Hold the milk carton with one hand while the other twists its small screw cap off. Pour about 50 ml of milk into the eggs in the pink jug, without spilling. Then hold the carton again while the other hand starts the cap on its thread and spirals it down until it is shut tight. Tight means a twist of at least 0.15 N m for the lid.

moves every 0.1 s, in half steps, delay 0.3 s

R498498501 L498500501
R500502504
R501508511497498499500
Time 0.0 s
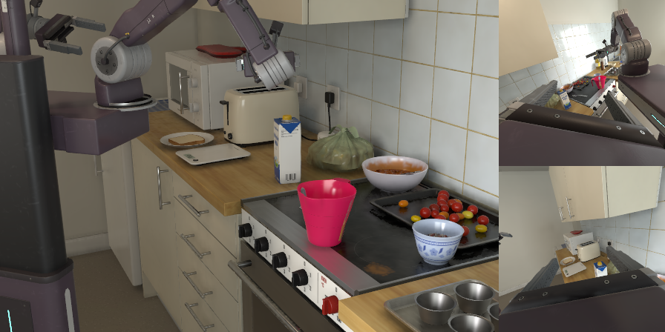C518 R505558643496507600600495504110e470506597 L385551716591515461459543420110e329494700

R506520519494498501500
R509530529490496503500
R515542540488496502500
R521554550485496502500
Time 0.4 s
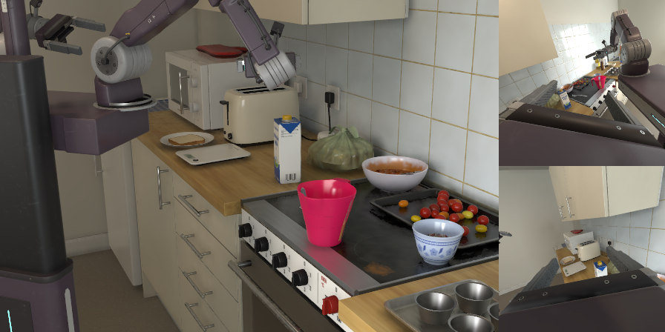C518 R505560645495509599600495505110e471507598 L385551716591515461459543420110e329494700

R523562558483494502500
R525566562480494502500
R526570563479494500500
R526570563479496500500
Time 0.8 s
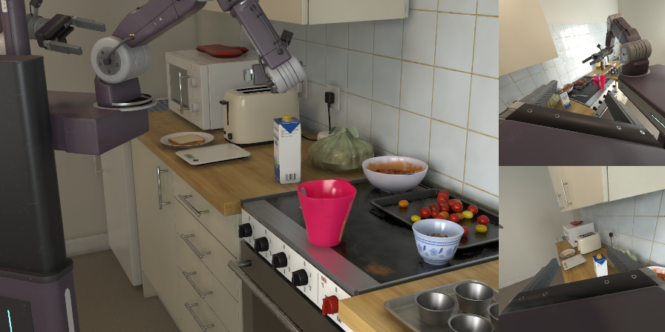C518 R510572656490519598599498510110e477511604 L385551716591515461459543420110e329494700

R526570563479496500500
R526570563481496499500
R528570562483498498500
R528568562482498496500
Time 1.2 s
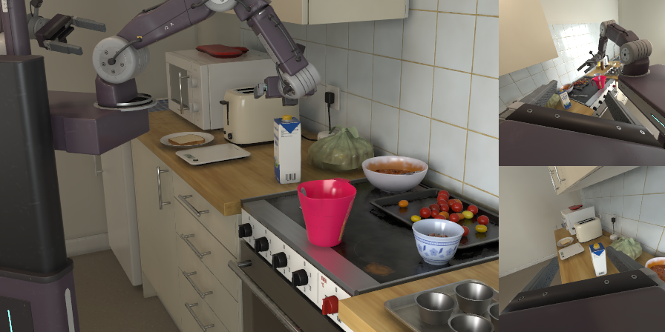C518 R515587670485532593599501515110e484517613 L386551716591515461459543420110e329494700

R528568562482498496500
R526568563484500495500
R523566563485500494500
R519564563488500495500
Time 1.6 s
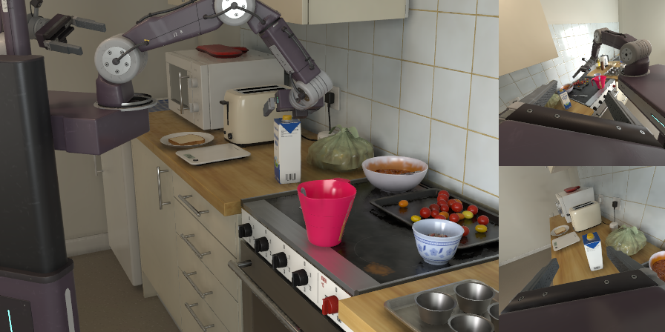C518 R521602683482544588598502519110e489526624 L386551716591515461459543420110e329494700

R511560558491500496500
R505552550494500497500
R500540541496502497500
R497528531
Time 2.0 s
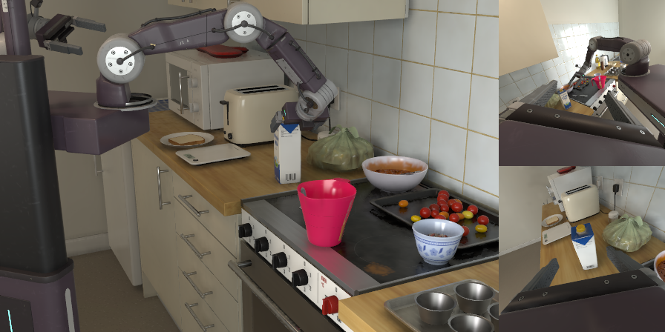C518 R526617697482552584598501520110e492537634 L386551716591515461459543420110e329494700

R496516518
R496508509
L496498497
hold
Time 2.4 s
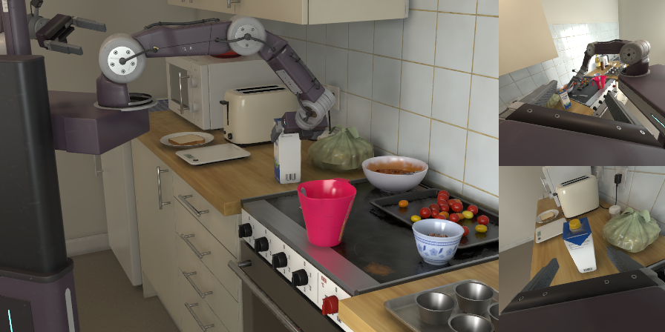C518 R525624704483554583598500520110e492543639 L386551716591515461458543420110e329494700

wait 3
R496496497
R496494497
hold
hold
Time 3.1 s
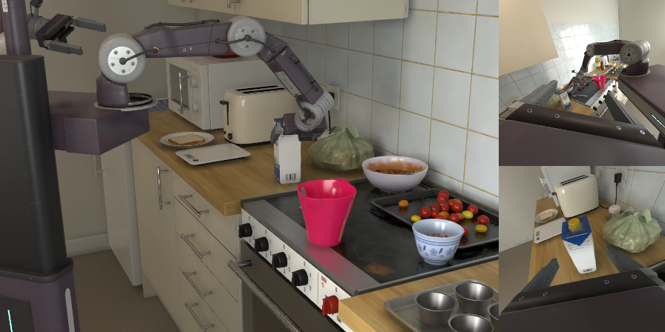C518 R525624705484554583598500519110e492543639 L386551716591515461458543420110e329494700

R497498499
R496502505
R494506515
R492514527
R489524538
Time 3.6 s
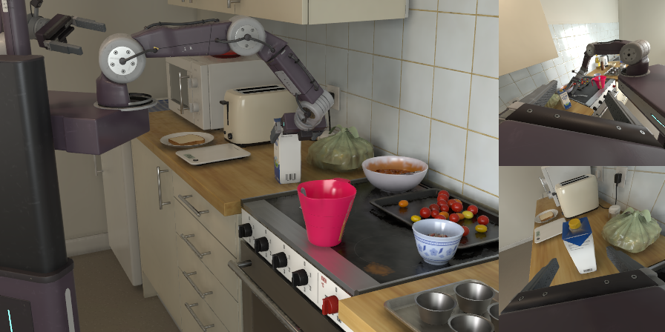C518 R525624705484554583598500519110e492543639 L386551716591515461458543420110e329494700

R489532550
R488536557
R487534555
R489530550500500500474
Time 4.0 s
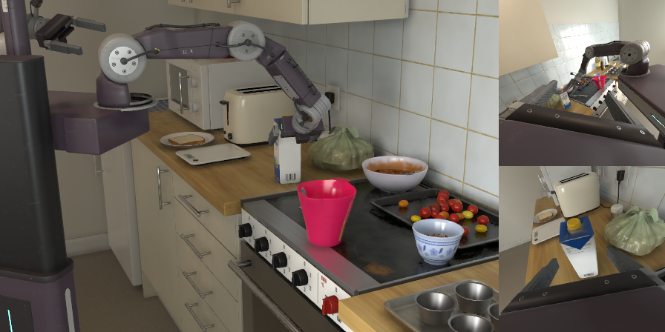C518 R523629713483554583598500520110e491548644 L386551716591515461459543420110e329494700

R491522537
R493514524
R496508514
R497502506
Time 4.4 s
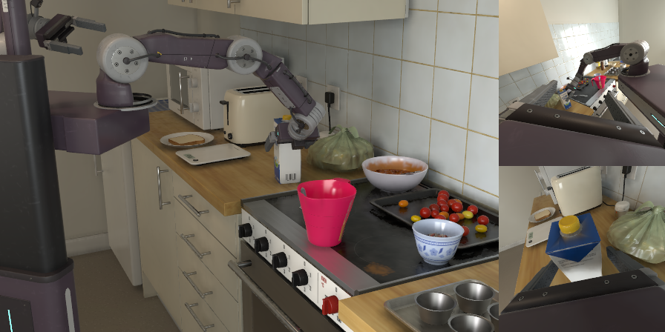C518 R521636724482554582598501520084e489557650 L386551716591515461459543420110e329494700

hold
hold
R499498498
R499498498499500498460
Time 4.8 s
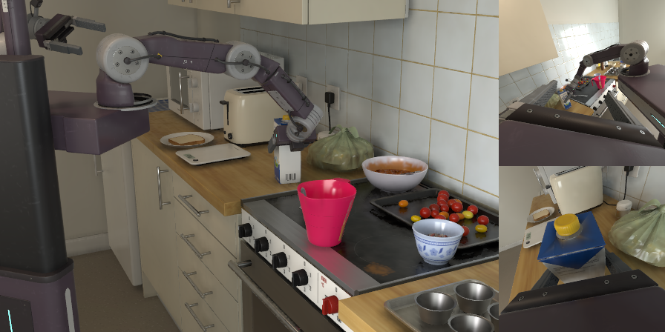C518 R521638726483554583598500520084e488559652 L385551716591515461459543420110e329494700

R499498498499500498460
R497498499500500500460
R497498499500500500490
R497496499500500500490
R497490499500500500490
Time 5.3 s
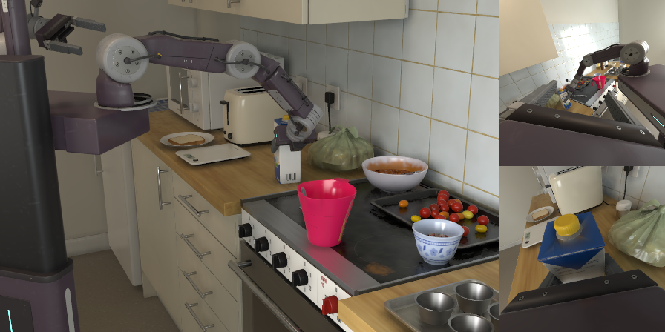C518 R521638726483554582598500520067e488559652 L386551716591515461458543420110e329494700

R497482499
R497470499
R496462497
R496462497
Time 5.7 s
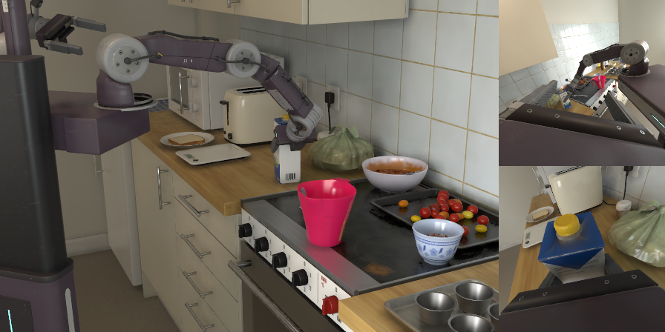C518 R521637727483554582598500520067e488557652 L386551716591515461458543420110e329494700

R496470497
R497480499
hold
hold
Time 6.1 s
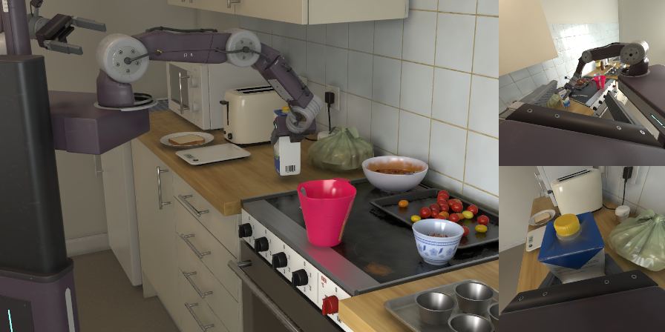C518 R521630726483554582598500520067e488550652 L386551716591515461458543420110e329494700

R498496496
hold
hold
R492496498 L500500496506504499500
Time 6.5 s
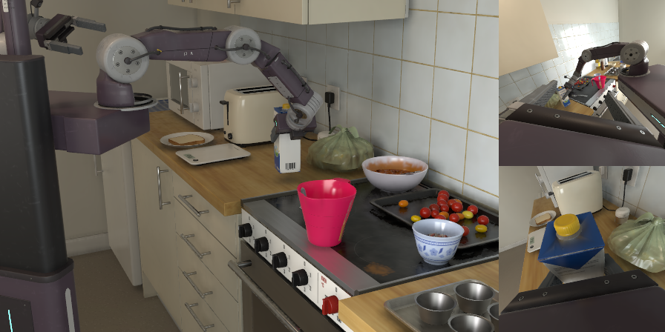C518 R521629727483554582598500520067e488550652 L386551716591515461458543420110e329494700

R486496496 L505504493512512498500
R480496493 L513508491521520497500
R474496489500498500500 L520512487532528496500
R464496488500496500500 L529518482542538493500
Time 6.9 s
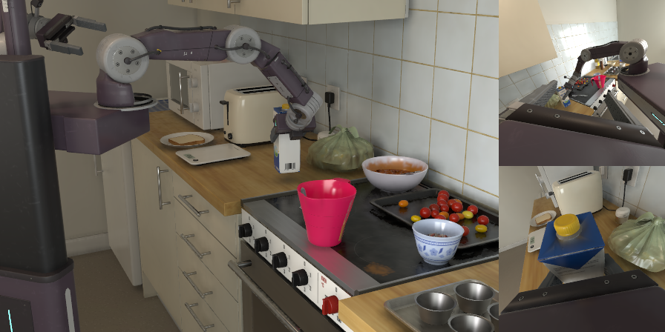C518 R520629726483554582598500520067e488549652 L387552715589517458456547424110e330494700

R456494486501496502500 L533522477550546491500
R450496484501496502500 L536522478553550489500
R449496482500494500500 L539524479556554485500
R446496482 L539524479555556483500
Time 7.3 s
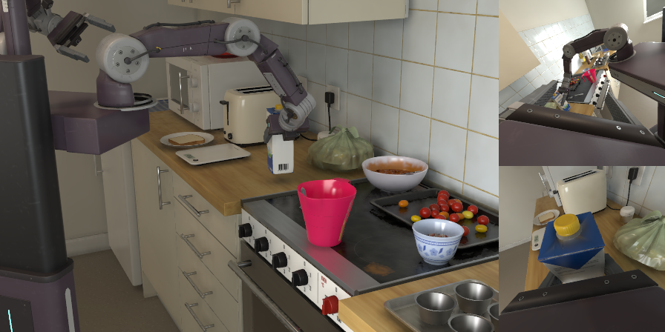C518 R513629724482554582598500521067e488543652 L393556712576528442441568456110e337496703

R446496482500494500500 L537524480551556481500
R447496483 L534524483548556480500
R447496483501496502500 L535524485547558478500
R445496483501494502500 L535522485544560476500
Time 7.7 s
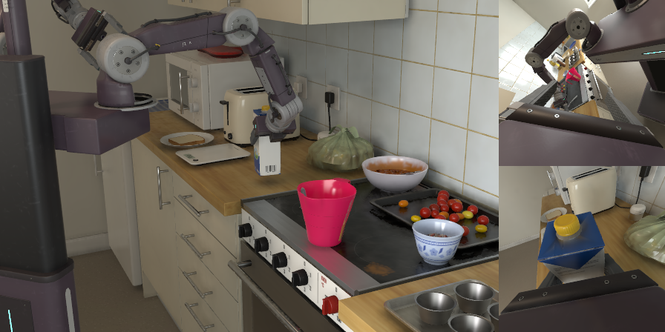C518 R503629720480554582597500524067e487537652 L402561708553547429443581512110e349498703

R445496483500494500500 L535522485541562475500
R447496483500496500500 L536522487541564475500
R447496483500496500500 L536524487538566474500
R447496483500494500500 L536522487536568473500
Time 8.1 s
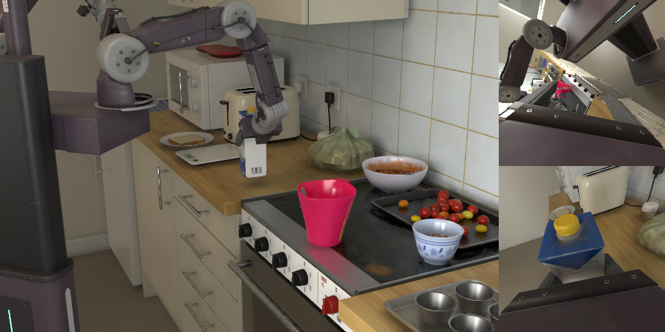C518 R492629717478554581596500526067e485533652 L410566705529564429474577559110e360501702

R447496483 L537522489536568473460
R446496482501496502500 L538522490533570473460
R446496482501496502500 L538522490531570474460
R447496483500494500500 L540522489529572475460
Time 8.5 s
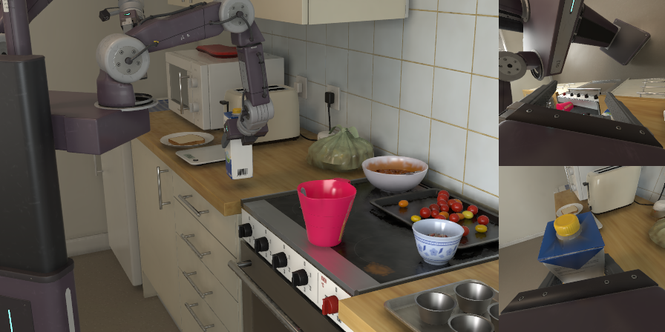C518 R481629714476554581596499529067e484530652 L419571703508579440524557579110e371505698

R447496483 L541520491529574475471
R447496483500496500500 L542520493528574476500
R445496483501496502500 L542520493526574477500
R445496483499494503500 L544520492527576478500
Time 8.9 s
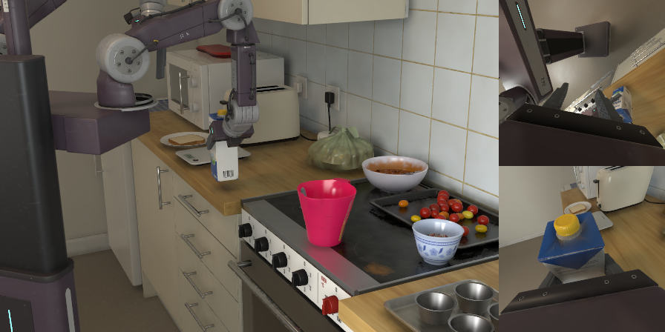C518 R471629710474554580595499532067e483529653 L429576702496591458572532561042e380508692

R447496483 L544520494527578478500
R452496483500496500500 L544522494523576480500
R457498485500496500500 L544524492523570483500
R465498490500496500500 L543532490519558485500
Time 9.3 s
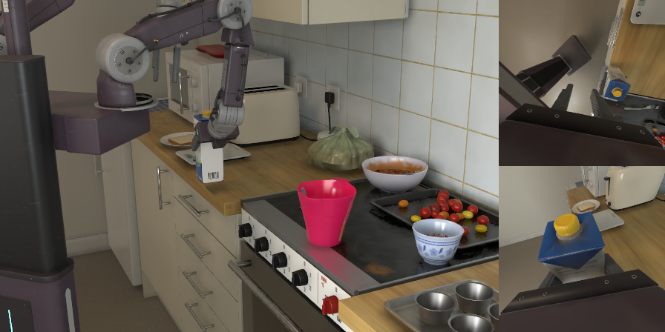C518 R460629706471554579594500534067e483528654 L439581701493598480598510514042e387510685

R472498490 L541538491516546487500
R480496493 L535540492511532491500
R489496497 L526538493506520494500
R493496499 L518530495503510496500
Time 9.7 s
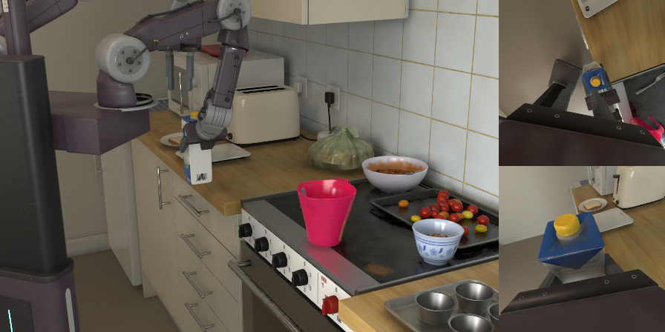C518 R453629704470554578593500536067e483530655 L449588699498600497595501470042e391513679

L511522494501502497500
L503514496
L498504496
hold
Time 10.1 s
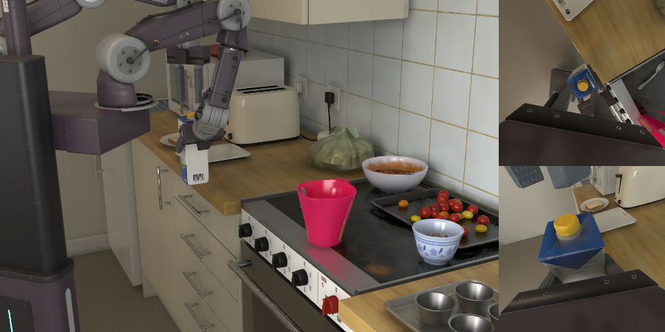C518 R452629704469554578593500536067e482530656 L454595698499600500592500461042e394517678

L496498497
hold
hold
hold
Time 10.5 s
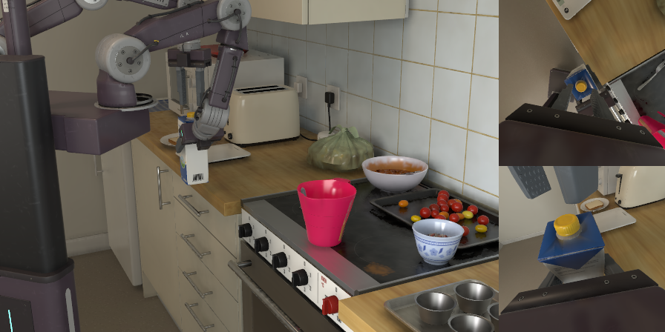C518 R452629704469554578593500536067e482530656 L454596698500600500592500461042e394517678

hold
L495496498
L492496498
hold
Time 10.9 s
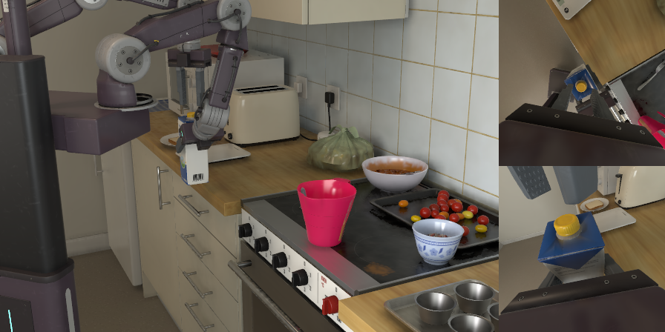C518 R452629704469554578593500536067e482530656 L454596698500600500592500461042e394517678

hold
hold
L496506497
L496512497
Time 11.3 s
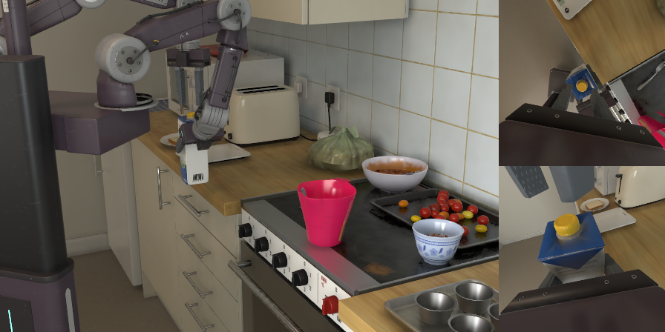C518 R452629704469554578593500536067e482530656 L454596698500600500592500461042e394516678

L495520496
L495524496
L496524497
L495522498
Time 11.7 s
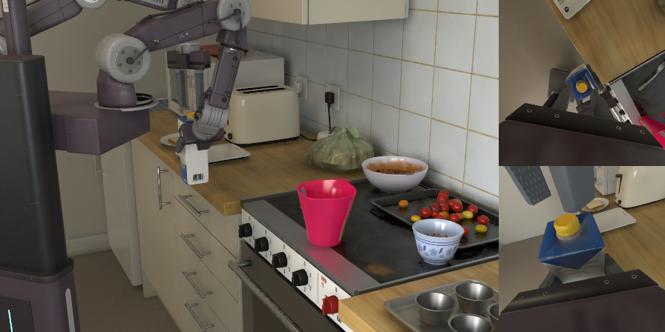C518 R452629704469554578593500536067e482530656 L454599698500600500592500461042e394517678

L496518500
L497510499
L496504497
L496500497
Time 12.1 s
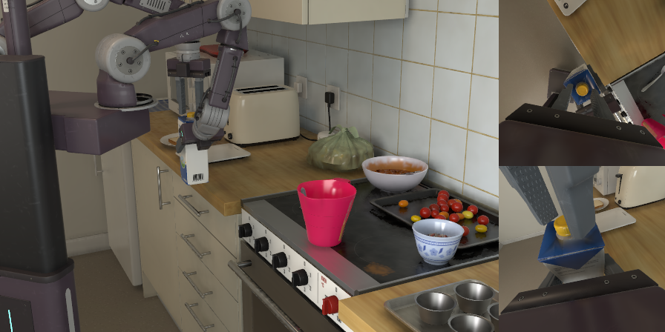C518 R452629704469554578593500536067e482530656 L454604698500600500592500461042e395518678

hold
L497498499500500500460
L497498499500500500460
L496498497500500500460
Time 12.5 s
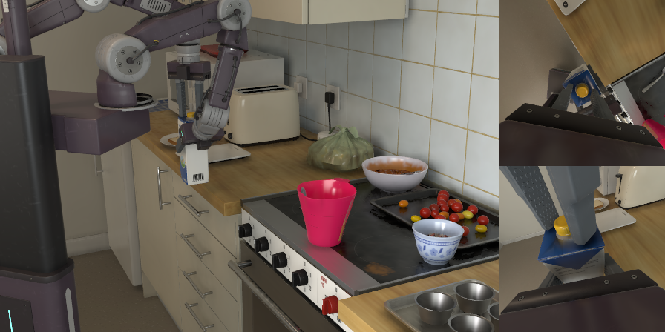C518 R452629704469554578593500536067e482530656 L454604698500600500592500461042e395519678

L496498497502500499460
hold
hold
R496498497 L495498498500498500500
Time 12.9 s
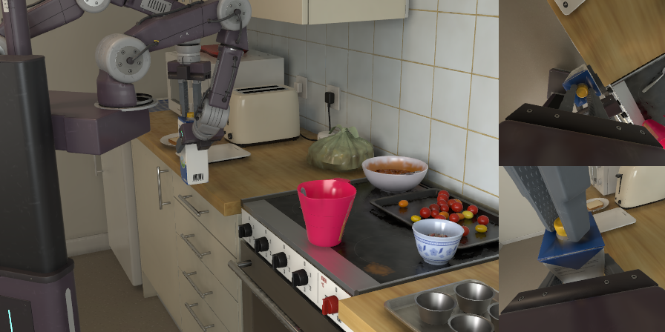C518 R452629704469554579593500536067e483530656 L454605698500600500592500461026e395519678

L496498500500486500500
L496498500500472500500
L497496499500452500500
L497496499500434500500
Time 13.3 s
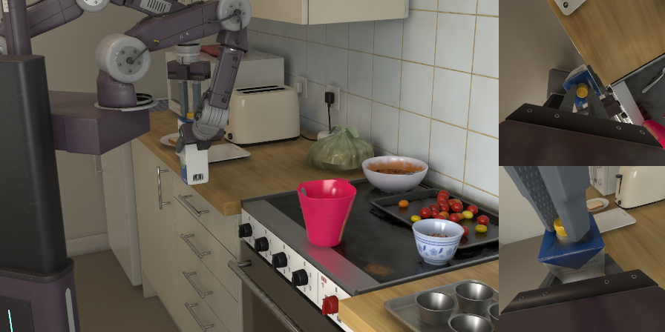C518 R451629704469554578593500537067e483530656 L454605697500600500594500465026e395519678

L496496497500414500500
L495496498500400500500
L495496498501394502500
L495496498501392502500
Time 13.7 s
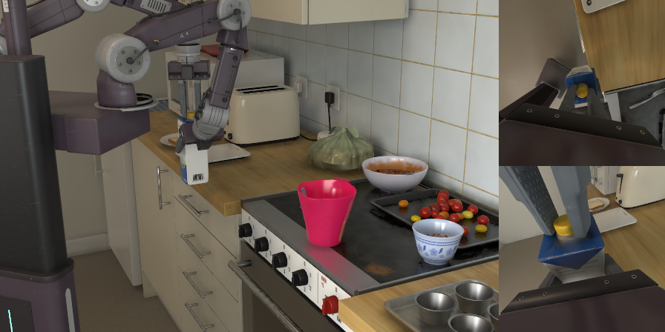C518 R451629704469554578593500537067e482529656 L454604698500600499599500511026e395519678

L495498498501392502500
L495498498501394502500
L495496498498394501500
L492496498498392501500
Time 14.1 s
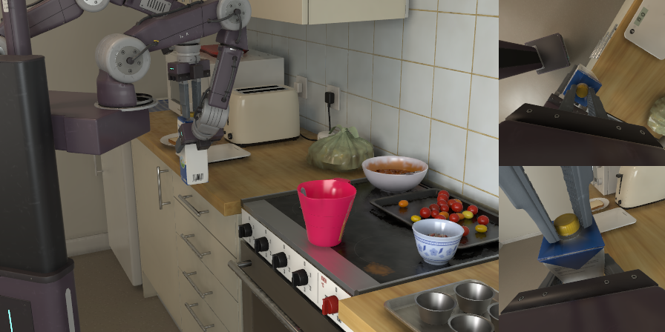C518 R451629704470554578593500536067e482530656 L454604698501600500561499579026e395518678

L492496498499392503500
L494498497499394503500
L494498497498394501500
L493498495498394501500
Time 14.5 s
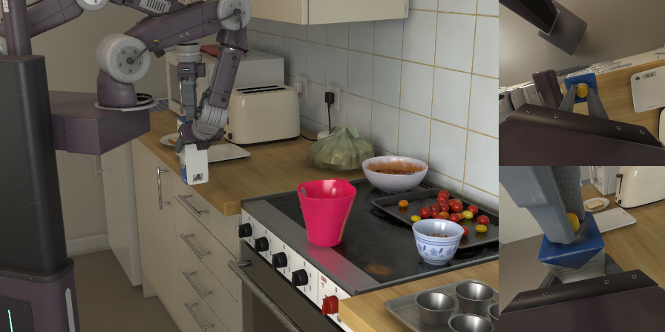C518 R451629704470554578593500536067e482530656 L454604698501600501486500599026e395518678

L493496495498392501500
L493496495498392501500
L494496494496394502500
L494496494496394500500
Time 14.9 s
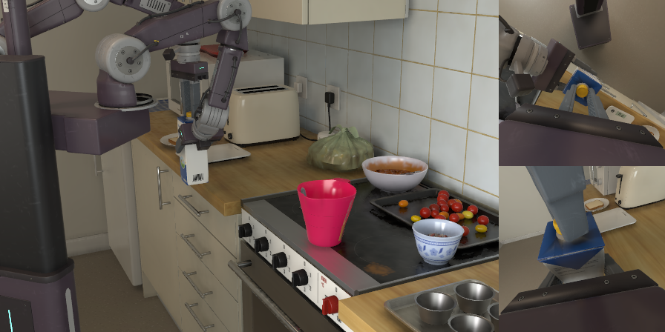C518 R451629703470554579593499536067e483530655 L454604698501600501420500559026e395518678

L494496494497392499500
L494496494497392499500
L496496493497394499500
L497496495497394499500
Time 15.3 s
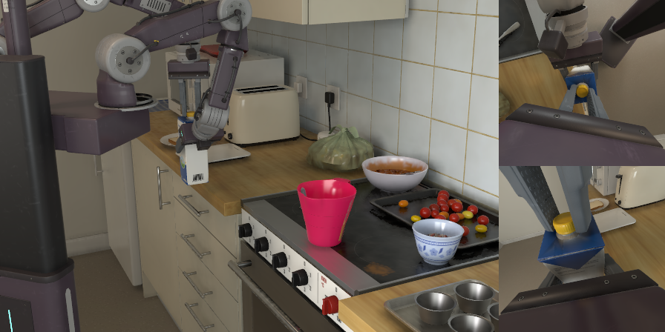C518 R452629703470554579593499536067e483530655 L454604698500600501401500484026e395518678

L497496495497392499500
L497496495497396499500
L497496495497410499500
L497496495499428498500
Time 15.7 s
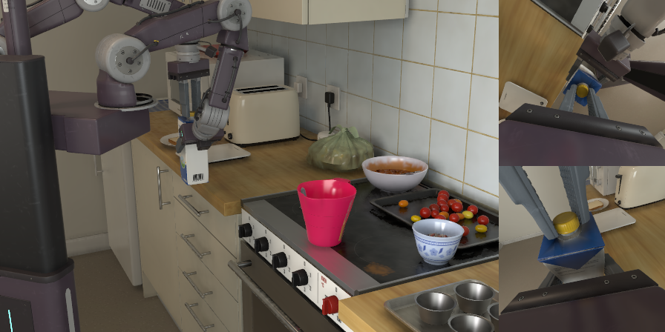C518 R452629703469554579593500536067e483530655 L454604698500600501443501418026e395518678

L496496497500448500500
L496496497500466500500
L496494497500484500500
L496490497
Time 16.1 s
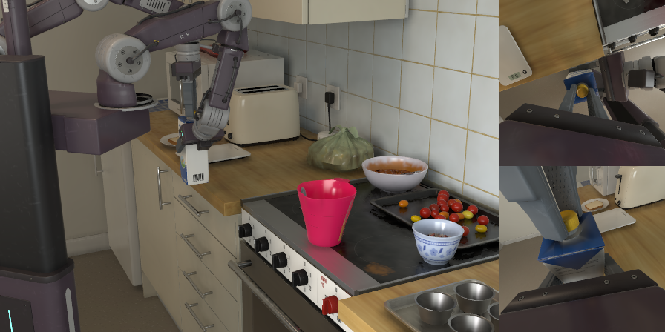C518 R452629704469553579593500536067e483530655 L454603698500600500495500400026e395518678

L498484496
L496480497
L497482499
L497486499
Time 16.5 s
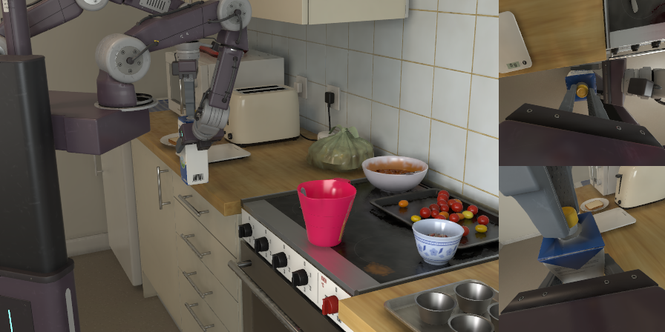C518 R452629704469554578593500536067e483530656 L454602697500600500502500400026e395518678

hold
L495496498
hold
hold
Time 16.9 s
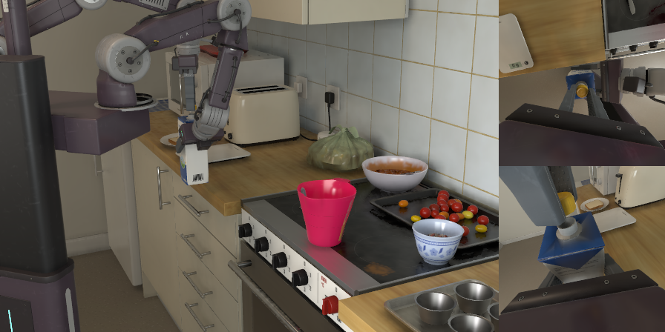C518 R452629704469554578593500536067e483530656 L454599698500600500502500400026e394517678

R503490494 L497492499
R510482490500504500500 L497484499
R520470482500508500500 L496478497
R529458475500510500500 L496474497
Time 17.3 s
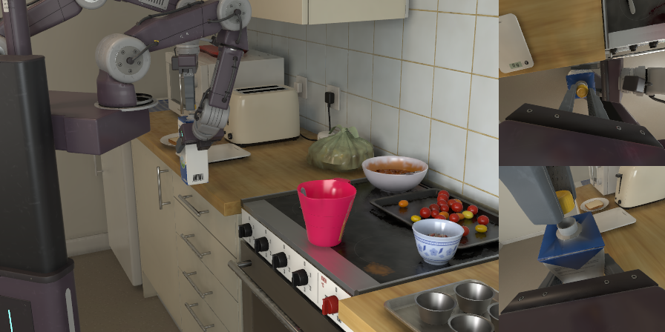C518 R452629703469554578593500536067e483529655 L454598698500600500502500400026e394517678

R540446464500512500500 L496474497
R551438456499516498500 L496478497
R558434452496518497500 L496486497
R560432447493518499500
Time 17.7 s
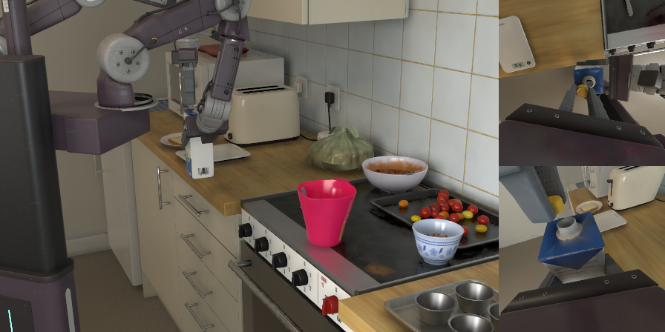C518 R459621698475554580596501529067e482520646 L454594698500600500502500400026e393515678

R562434443490520499500 L494498501
R563440440486520496500
R559446438483520498500
R559452433478520498500
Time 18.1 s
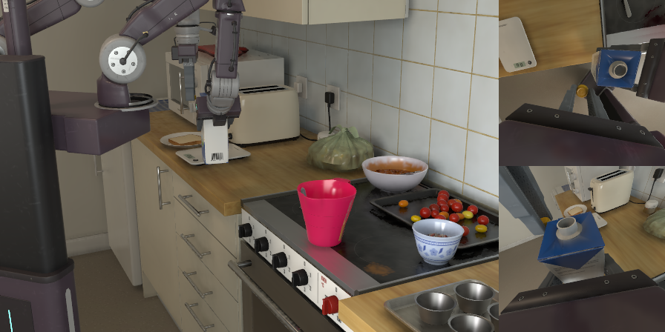C518 R472607687487559579599501516067e474503632 L454592698500600500502500400026e393515678

R560458430476520497500
R561464428474520498500
R557472425473520501500
R555480422473520501500
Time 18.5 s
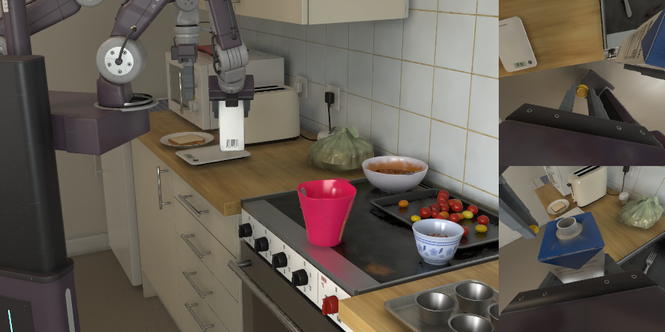C518 R485597673499571570600501501067e459491625 L453592698500600500502500400026e393515678

R553486418473520501500
R550492417471520502500
R548500417472520504500
R546506413472520504500
